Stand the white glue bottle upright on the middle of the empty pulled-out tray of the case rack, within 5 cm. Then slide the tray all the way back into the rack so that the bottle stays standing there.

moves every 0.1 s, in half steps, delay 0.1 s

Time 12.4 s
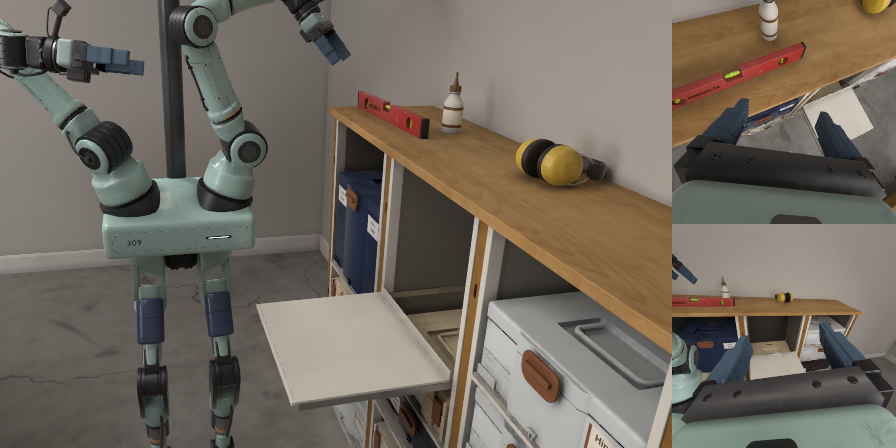C521 R403540555600507502504472404094e305540617 L505545664563576483473502404094e416526626

hold
L514502502
L534506505499502498500
L563512508498504494500
L590518511497506492500
L610524511496508491500
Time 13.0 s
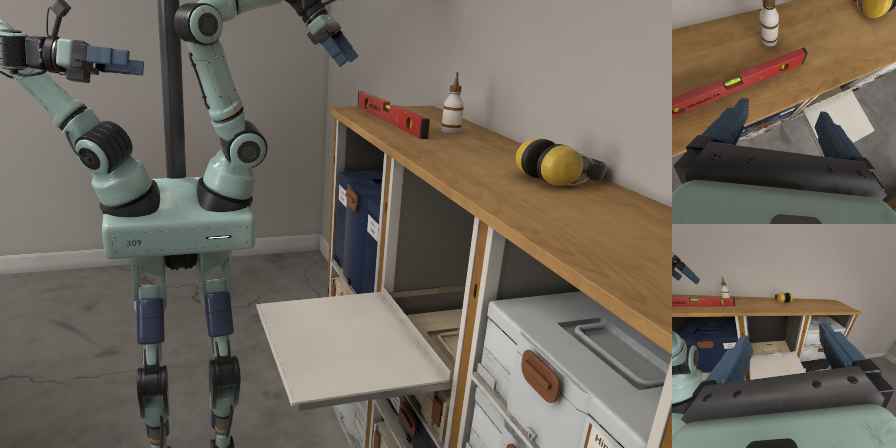C521 R403540555600507502504472404094e305540617 L514547666565574481471501404094e421523630

L618526512496508491500
L621526513497506490500
L620526511497506490500
L620528508497506490500
L620530508496506491500
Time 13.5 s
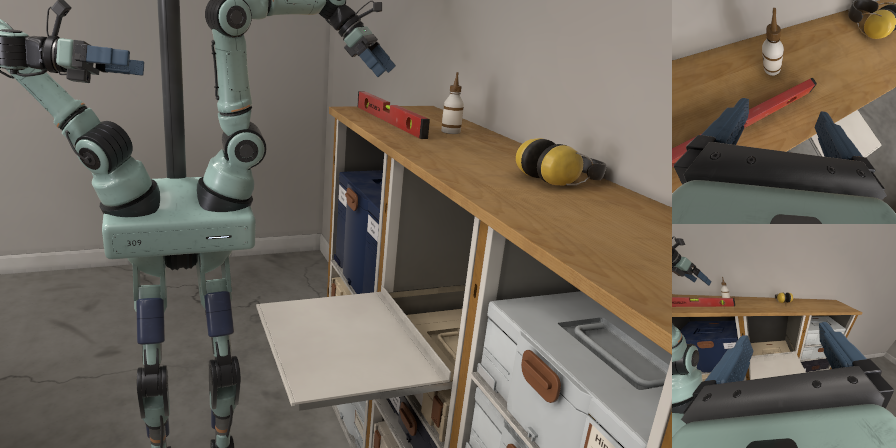C521 R403540555600507502504472404094e305540617 L541553668568569475466500406094e439519641

L619532506496506491500
L616534502497506492500
L600532501497504492500
L576526499498504494500
L547516500
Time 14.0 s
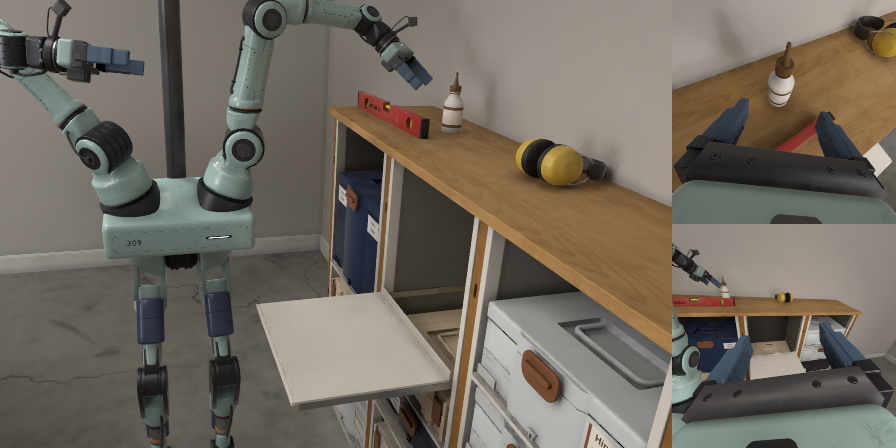C521 R404540555600507502504472404094e305540617 L565560668570565471462500408094e458521648

L522508499
hold
L500500500
hold
L500500500500500500486
L509508496
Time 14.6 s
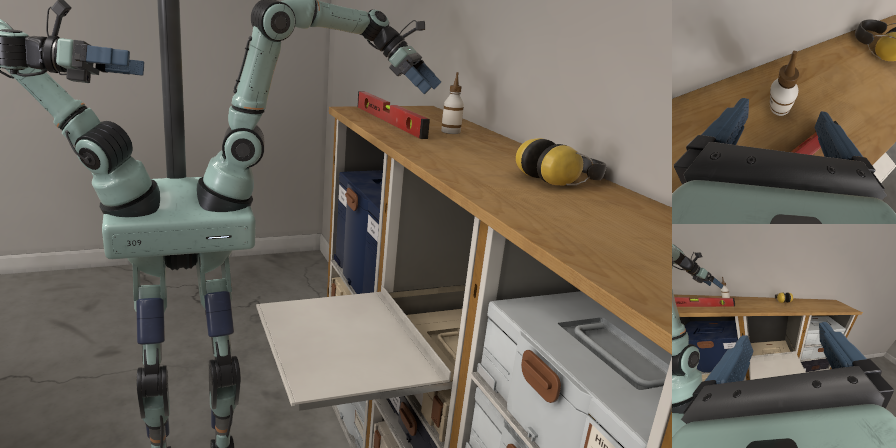C521 R403540555600507502504472404094e305540617 L567561668571564470461500408094e461521648

L523520491
L544540482
L564558475
L573566471
L569560472
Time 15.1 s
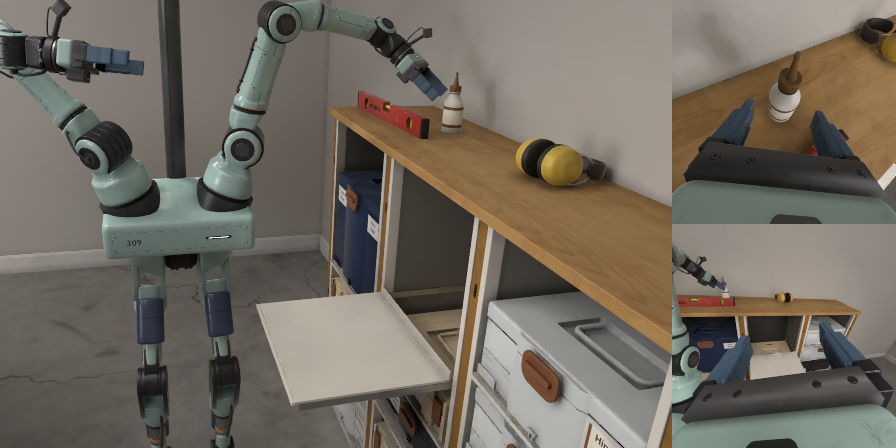C521 R403540555600507502504472404094e305540617 L576569665570564470461500408080e469524649

L553546478
L538534484
L523522491
hold
L503504498
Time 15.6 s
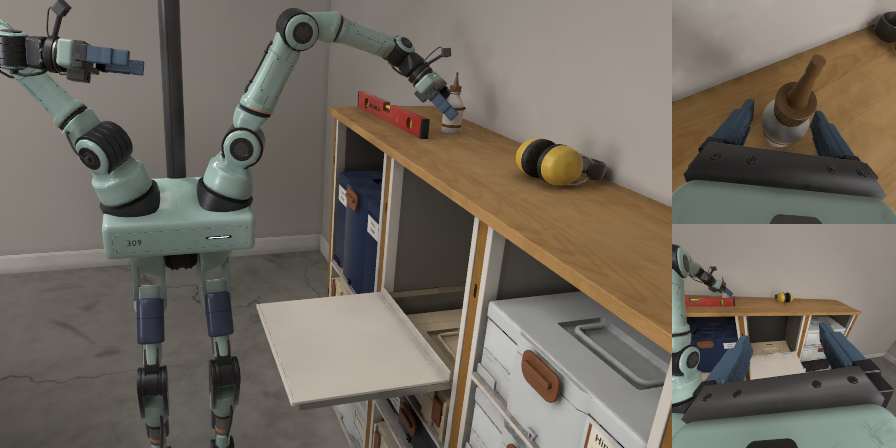C521 R403540555600507502504472404094e305540617 L586578661570564470461500408080e476527649

hold
hold
L500498500500498500470
hold
hold
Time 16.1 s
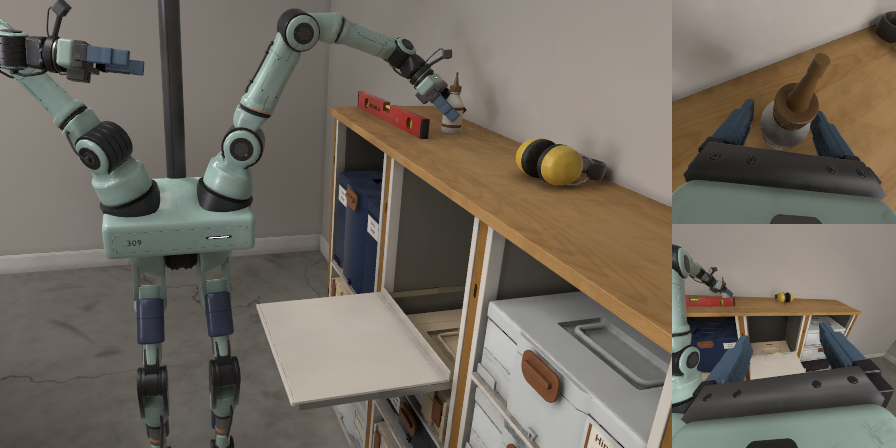C521 R403540555600507502504472404094e305540617 L586578660571564471462500408055e476526649

L500500500
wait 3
L499486498500502500500
L495464494
L486438478500508500500
L471420454500514500500
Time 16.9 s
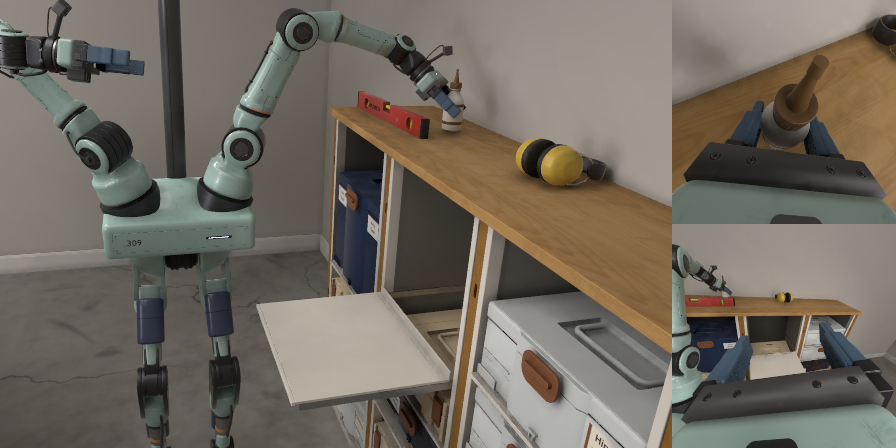C521 R404540555600507502504472404094e305540617 L585573659570564470460500408055e475526649

L463424440500516500500
L464442442500516500500
L475468459500512500500
L487486480
hold
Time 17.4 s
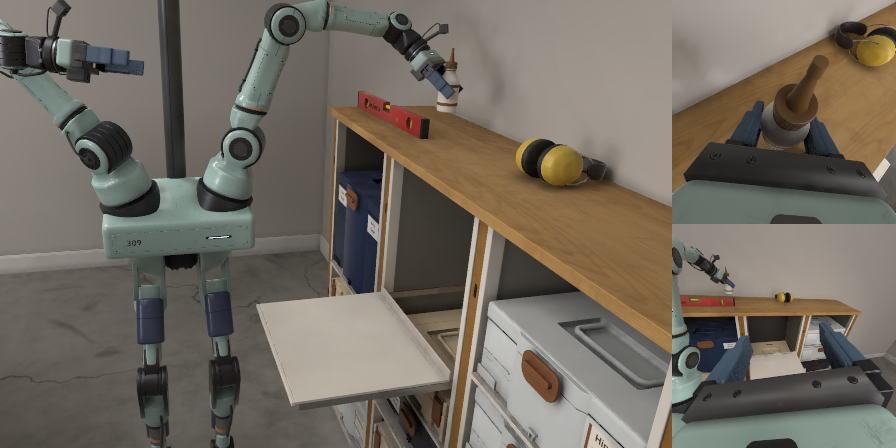C521 R403540555600507502504472404094e305540617 L579562649567564463451500413055e468523649

hold
L498498497
L487490480499506498500
L472482456500512500500
L453474423500522500500e461488491
L438472399500528500500e452488488
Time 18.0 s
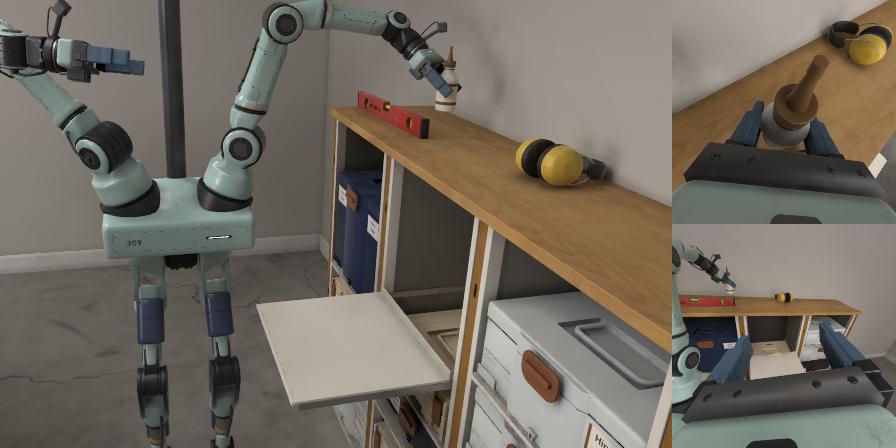C521 R404540555600507502504472404094e305540617 L576560644565564459447500415055e464522648

L427474385500534500500
L424478380500536500500
L424484380500536500500
L424490380500536500500
L424494380500534500500
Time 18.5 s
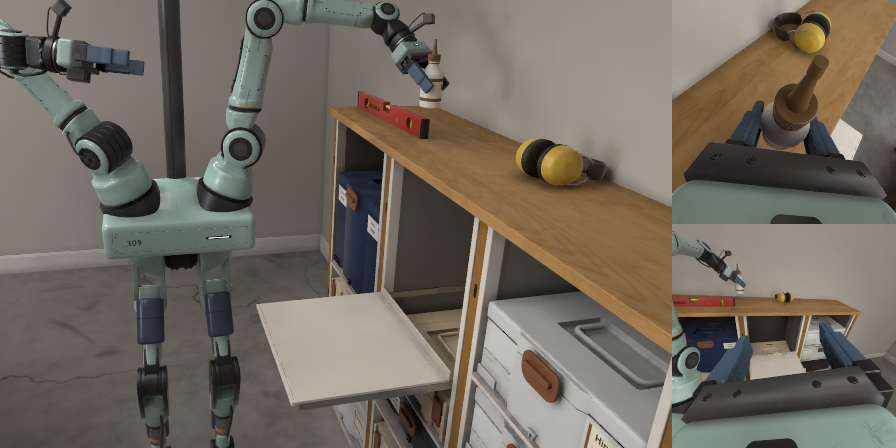C521 R403540555600507502504472404094e305540617 L559555618553564444427501431055e453520648

L423496378498536501500
L422500381498534501500
L422502381500534500500
L423508383500532500500
L422514381500532500500
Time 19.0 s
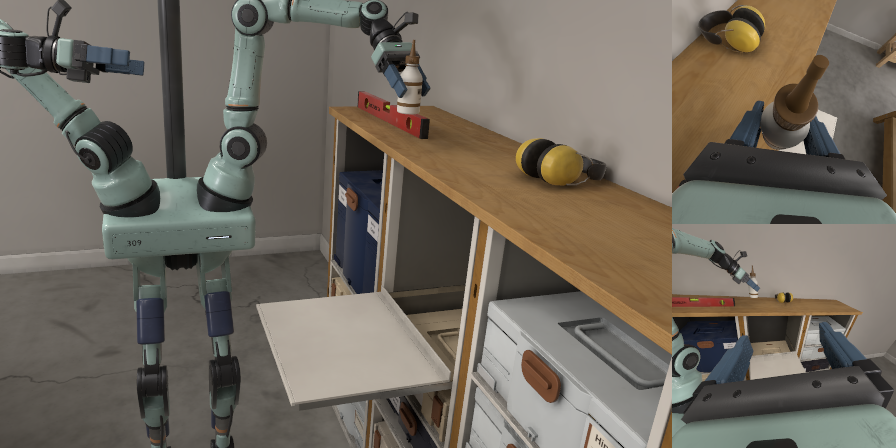C521 R403540555600507502504472404094e305540617 L542555592536564432412500453055e448519649

L424522384500530500500
L426528386500526500500
L426538390500522500500
L430550395498518501500
L435566402498512501500e515500487
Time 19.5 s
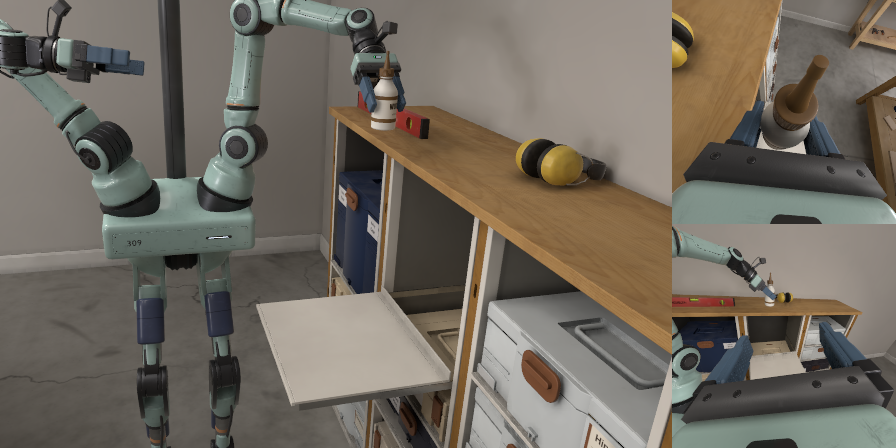C521 R403540555600507502504472404094e305540617 L525561566522564427404500472055e449519648

L442582411
L452598428500496500500
L464612445500488500500
L478622467500478500500
L490630483500470500500
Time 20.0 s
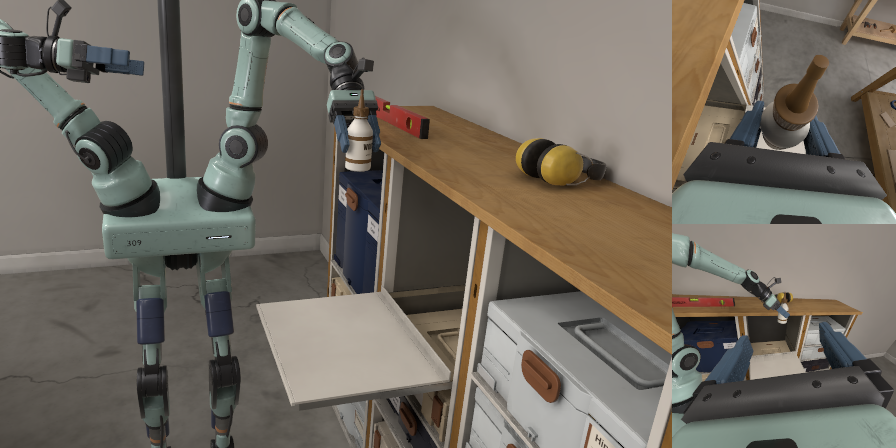C521 R403540555600507502504472404094e305540617 L514582548521564426404500472055e455520645

L500634497500466500500
L504638505500464500500
L504640509501466502500
L503638508500466500500
L503636508500468500500
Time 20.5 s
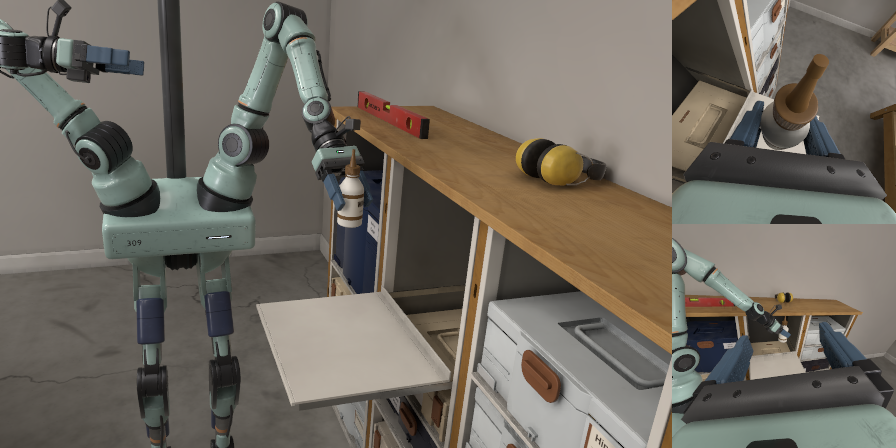C521 R404540555600507502504472404094e305540617 L513612548539564434414499449055e475526639

L503634508502470499500
L503634508500474500500
L505634506500476500500e599602419
L504634505499478498500e593616421
L502628503499480498500
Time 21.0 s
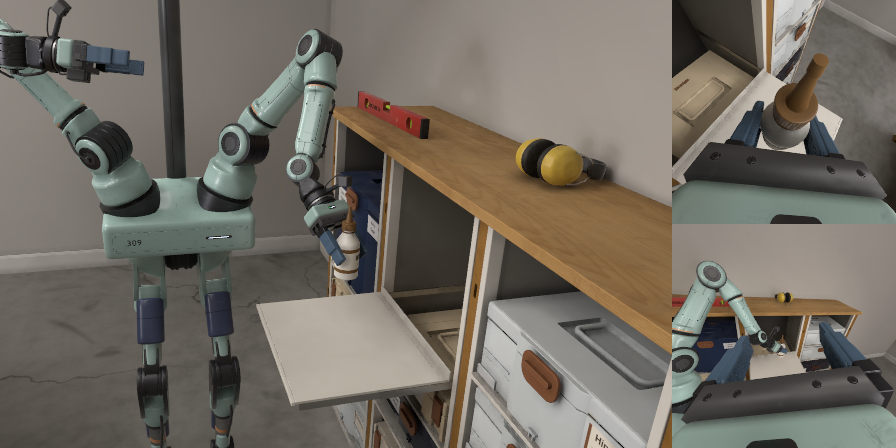C521 R403540555600507502504472404094e305540617 L514643549552564444427500431055e497546621

L501608504500486500500
L500580503500490500500
L501544502
hold
hold
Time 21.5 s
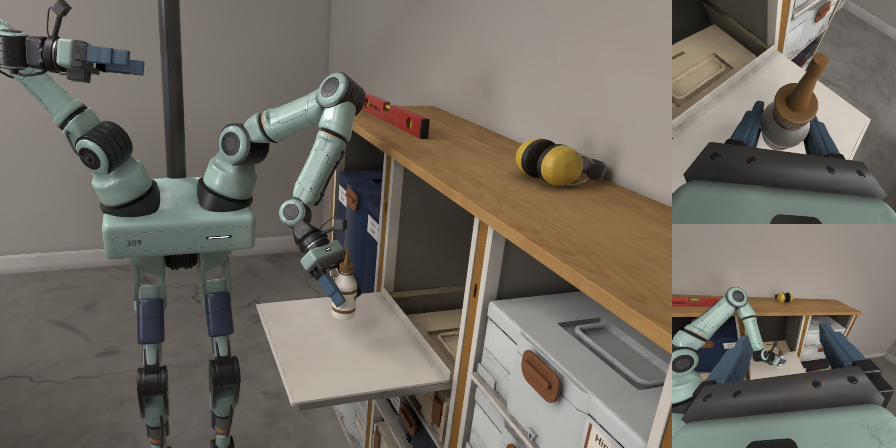C521 R404540555600507502504472404094e305540617 L514662549558564449434500425055e505562612

hold
L498522501
L500546500
L500566500
L501566502
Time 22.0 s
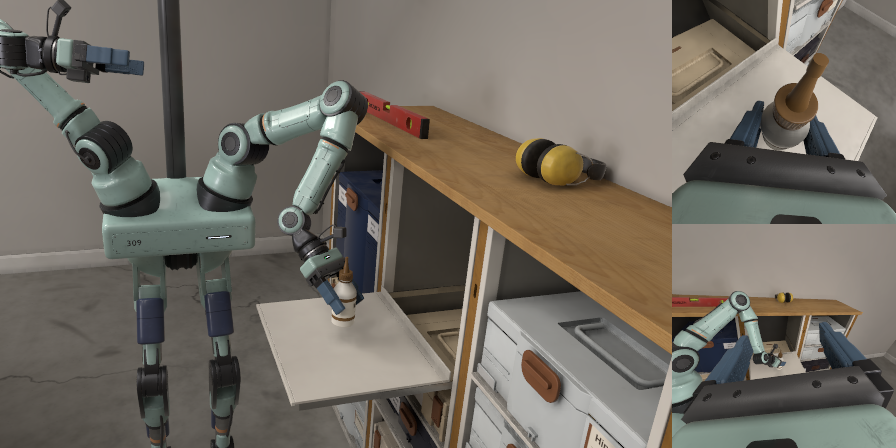C521 R403540555600507502504472404094e305540617 L514669549558564449434500425055e507568609

L500552503
L498534501
L500516500
hold
hold
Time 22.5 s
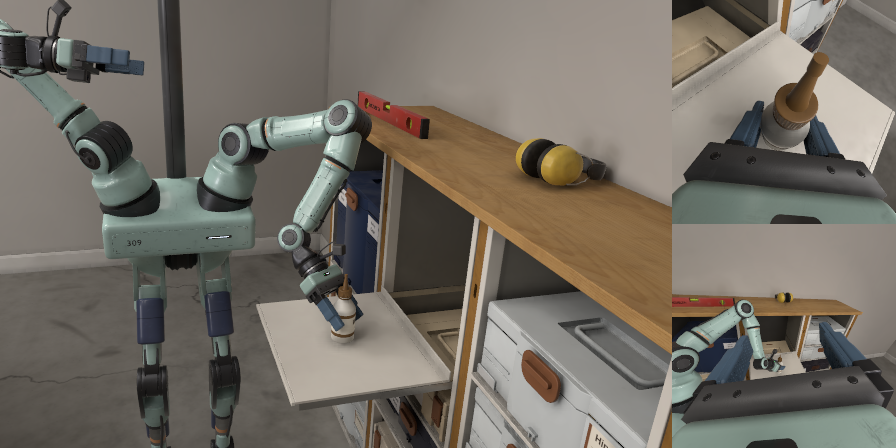C521 R403540555600507502504472404094e305540617 L514676549558564449434500425055e509575607

hold
L498502501501500502539
L494502505
L484496512
L468490524
L441484534502498499500
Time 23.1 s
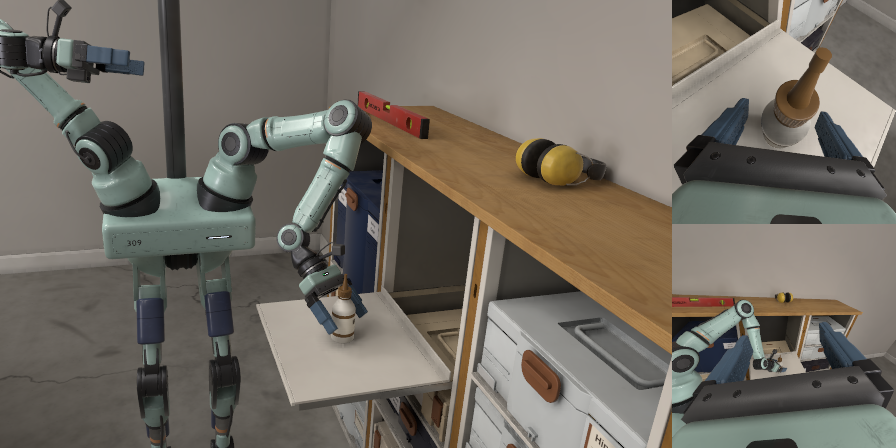C521 R404540555600507502504472404094e305540617 L513676551557564449434500425094e509575607

L416480537500498497500
L393480524502496496500
L385486503504494495500
L387494472505492494500
L394502447506492491500
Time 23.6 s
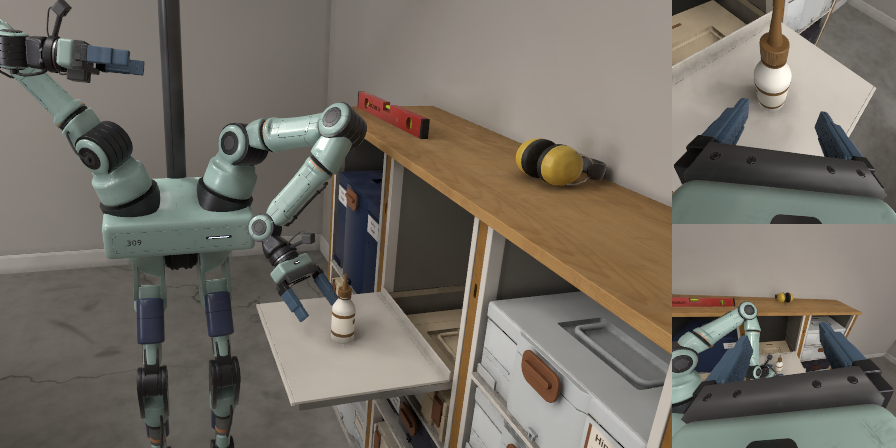C521 R403540555600507502504472404094e305540617 L492672556560564452436503423094e502579596

L405508426506490491500
L414512417506490491500
L422518408507490492500
L427524405507490492500
L434536404508490491500
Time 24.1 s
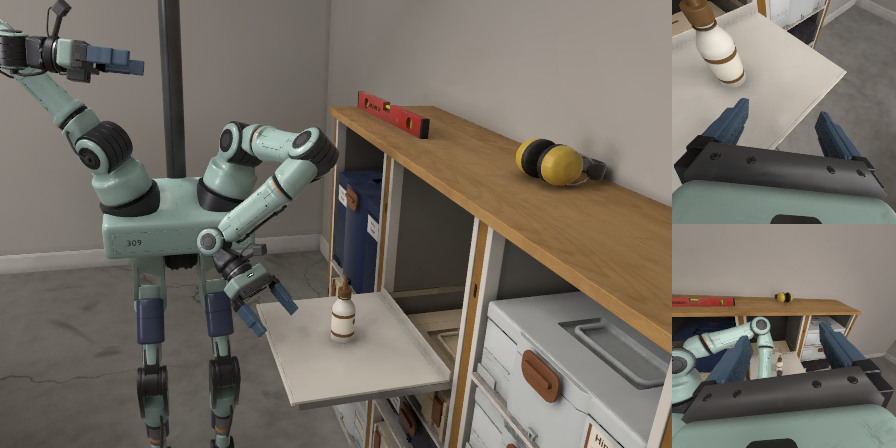C521 R403540555600507502504472404094e305540617 L472675539568561460442511419094e484591577

L441548410508490491500
L456570423507490492500
L475584439505490494500
L495584464505494496500
L508566484503496498500
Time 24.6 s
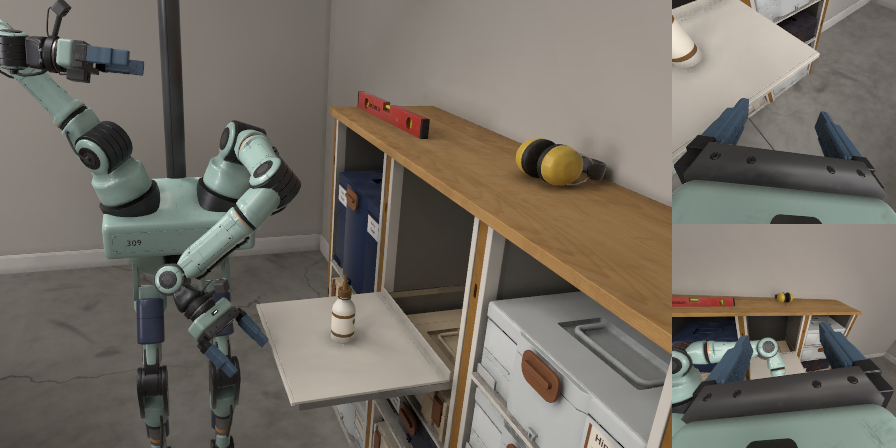C521 R403540555600507502504472404094e305540617 L461688521575559470451519415094e466608569

L509538496
L506518501
hold
hold
hold
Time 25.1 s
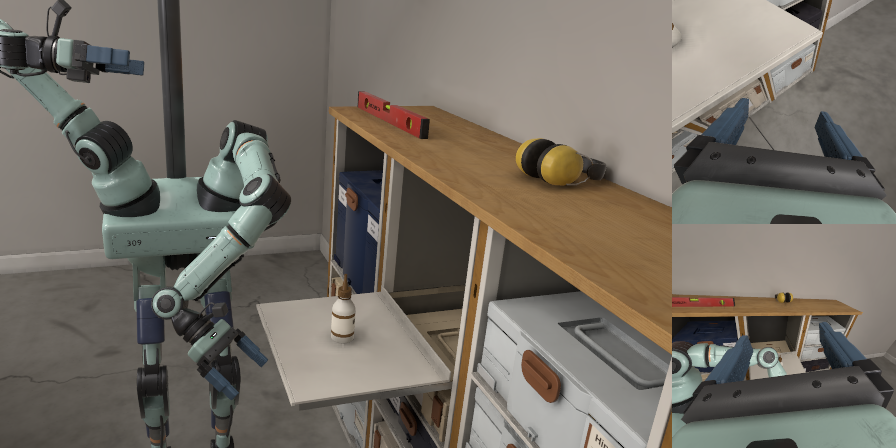C521 R403540555600507502504472404094e305540617 L462695520576559471452520415094e465612569

L514498502
L525498507
L540500510
L546502516
L564502520
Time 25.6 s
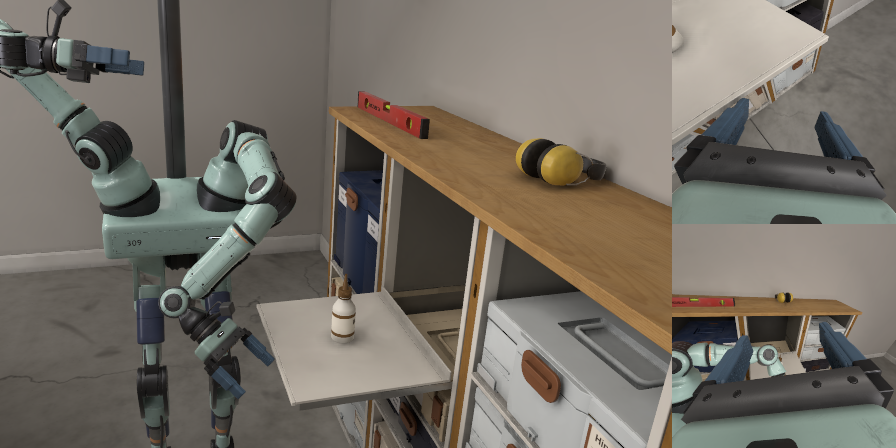C521 R403540555600507502504472404094e305540617 L468695521575559471451520415094e469610570

L583502525
L600502531
L608502532
L614502533
L615500534
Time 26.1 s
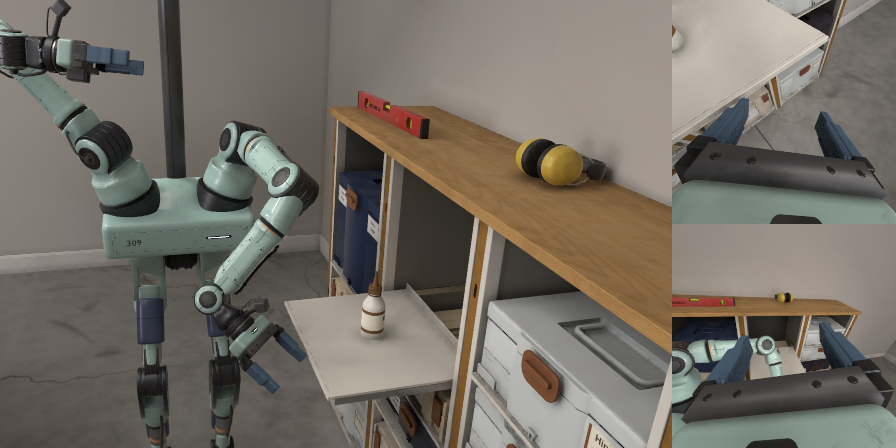C521 R403540555600507502504472404094e305540617 L488695527575559471451520415094e483605576

L615500534
L615500534
L615500534
L615500534
L615500534
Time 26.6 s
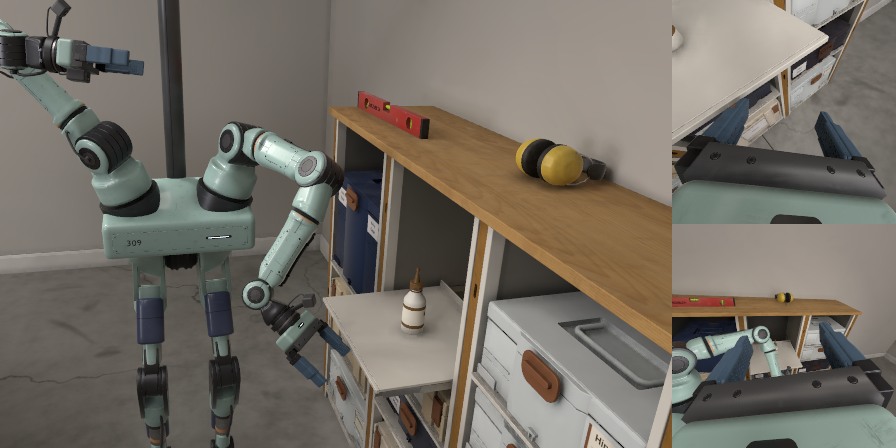C521 R403540555600507502504472404094e305540617 L512695535575559471451520415094e496600585

L615500534
L615500534
L609500534
L597500530
L581500525
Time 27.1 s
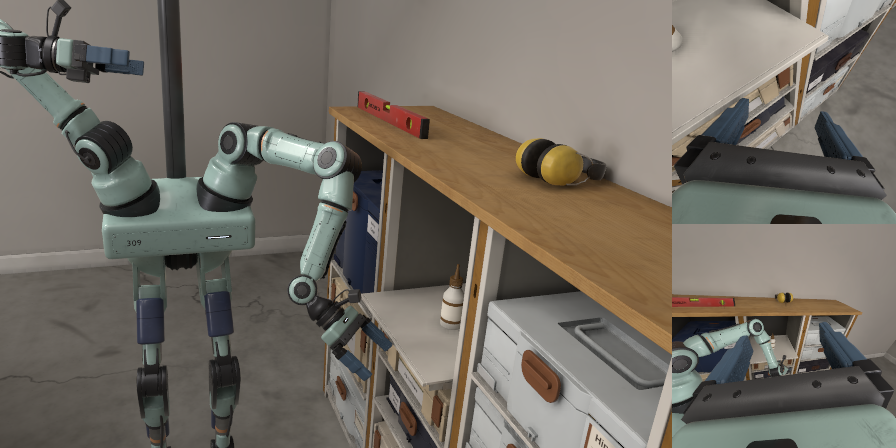C521 R403540555600507502504472404094e305540617 L536695542575559471451520415094e505597595

L560500518
L545500514
L533500511
L526500508
hold
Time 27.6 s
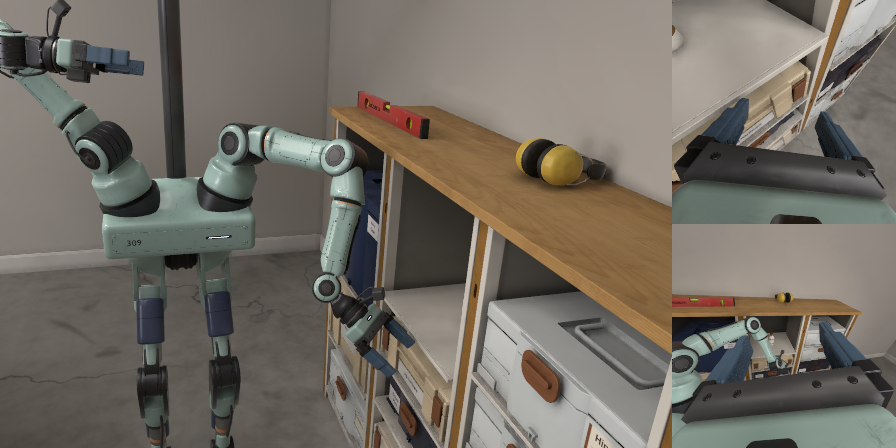C521 R403540555600507502504472404094e305540617 L546695545575559471452520415094e508596599

L506500501
hold
hold
L486488495499500496500
L463474487497500492500
L431454477494502489500
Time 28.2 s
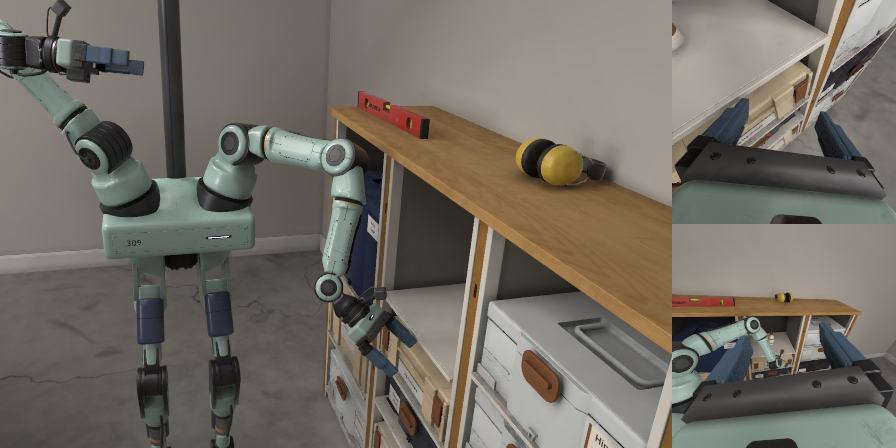C521 R404540555600507502504472404094e305540617 L545694545576558471452521415094e508595598

L411446471496502488500
L417448472496500488500
L436460478497500490500
L464478489
hold
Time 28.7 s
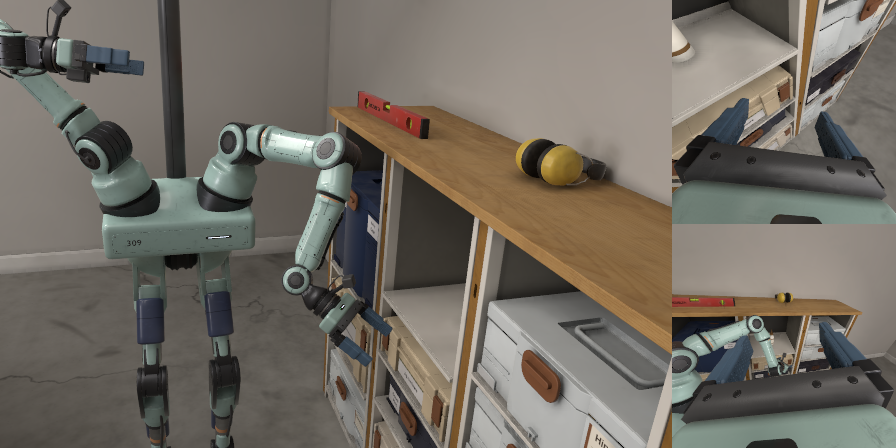C521 R403540555600507502504472404094e305540617 L529684539581550469453522414094e502591592

hold
hold
L500500500
hold
hold
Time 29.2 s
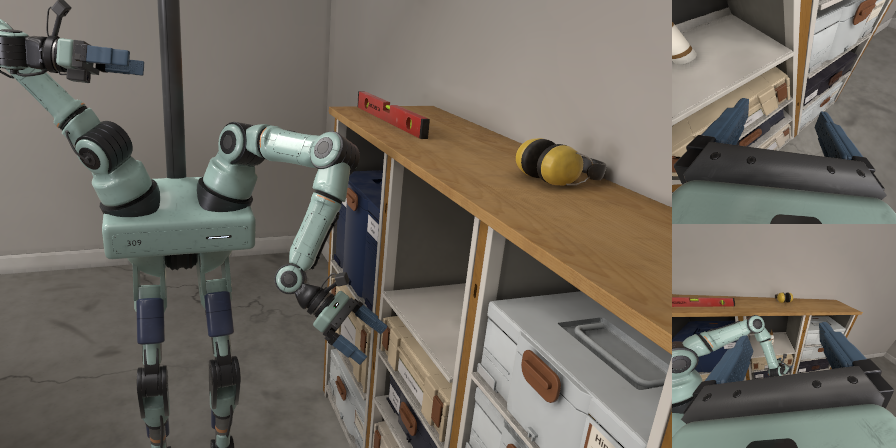C521 R403540555600507502504472404094e305540617 L528683539581550469453522414094e502591592

hold
hold
hold
hold
hold
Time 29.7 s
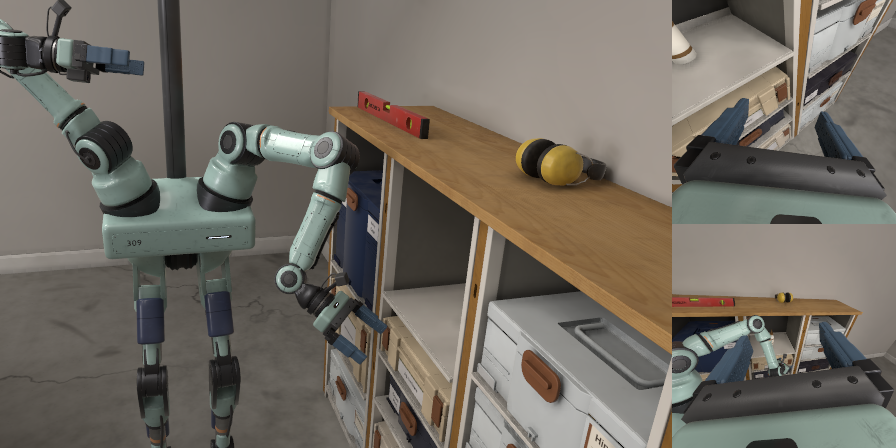C521 R403540555600507502504472404094e305540617 L528683539581550469453522414094e502591592

done
